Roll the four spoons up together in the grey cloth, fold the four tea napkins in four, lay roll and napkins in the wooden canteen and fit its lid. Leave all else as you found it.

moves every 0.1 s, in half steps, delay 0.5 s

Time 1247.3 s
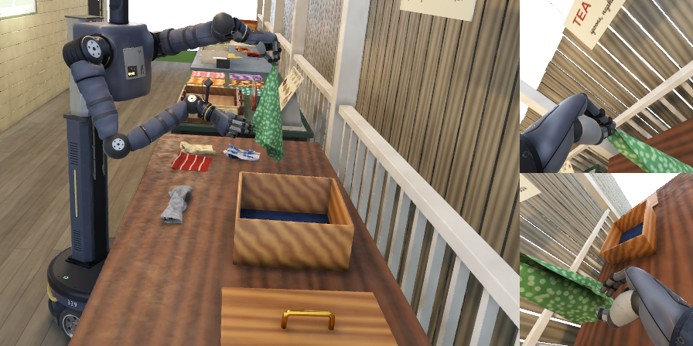C519 R501619715595522523519518404025t515527624i524567626m506567625r490540566l479539560e389640693 L519562716545585528414550487000t514458625i524453625m504452626r490457556l478458551e470544779

Rt500505500i500494500m500495500
hold
Rt500505500i500494500m500495500
Rt500504500i500494500m500495500
Rt500504500i500494500m500495500
Rt500504500i500494500m500495500
Rt500504500i500494500m500495500
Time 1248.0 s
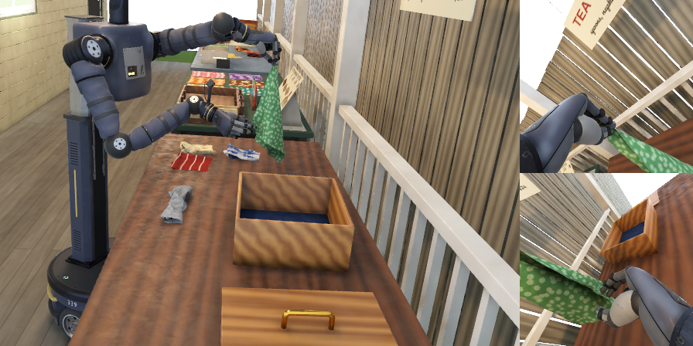C519 R503620715595523523519518404024t515527624i524566626m506566625r490540566l479539560e390640694 L519562716545585528414550487000t514458625i524453625m504452626r490457556l478458551e470544779

Rt500505500i500494500m500495500
Rt499505500i500493499m500495500
Rt499505500i499494498m500495500
Rt500505500m500495500
Rt500506500m500495500
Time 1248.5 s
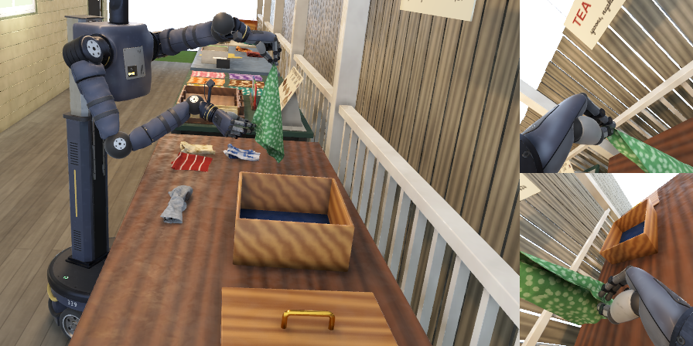C519 R503620715595523523519518404007t515535624i524556626m506558625r490540566l479539560e390640694 L519562716545585528414550487000t514458625i524453625m504452626r490457556l478458551e470544779

Rt501507499m500495499
Rt501506498i499499500m500496498
Rt502513495i498495498m499493496r500501498l500501498
Rt502520492i497491497m499490494r500500497l501500497
Rt502521492i497490496m499489494
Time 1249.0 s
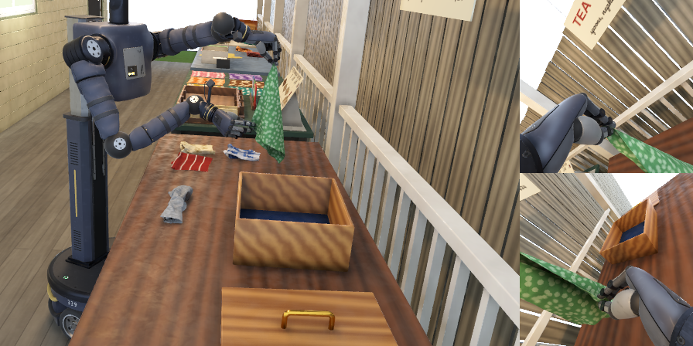C519 R503620715595523523519518404000t514539625i524549625m506552626r490540566l479539560e390640694 L519562716545585528414550487000t514458625i524453625m504452626r490457556l478458551e470544779

Rr500500497l501500497
Rr500500497
Rl500500498
Rr500500497l500500498
Rl500500498
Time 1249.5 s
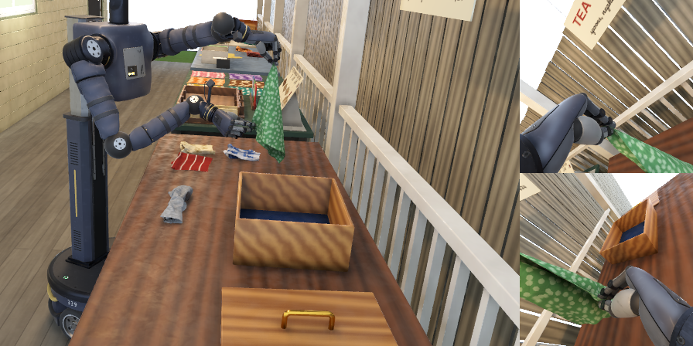C519 R503620715595523523519518404000t515540625i524550626m507550626r490540564l479539558e390640694 L519562716545585528414550487000t514458625i524453625m504452626r490457556l478458551e470544779

Rr500501497l500501498
Rl500501498
Rr500501498
Rr500501499l500501498
Rr500501499
Rr500501499l500501499
